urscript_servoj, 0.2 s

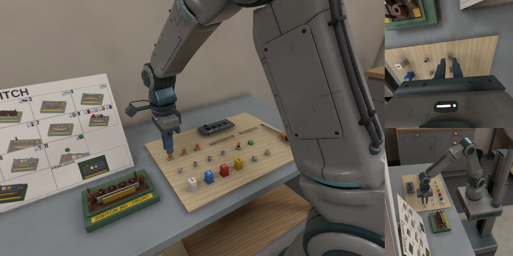R joints -27 20 -17 110 7 51 -81, 511 104 908, 0 0 -100, 100 -4 0, 16. Torso joints 431. Camera 14 280 1270, 77 -41 -49, -49 -87 -4
servoj([-0.4756, 0.3556, -0.2962, 1.9145, 0.1273, 0.8884, -1.4171])
rq_move(218)
set_torso([0.431])

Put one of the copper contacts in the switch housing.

servoj([-0.4673, 0.3605, -0.2904, 1.9164, 0.1266, 0.8810, -1.4431])
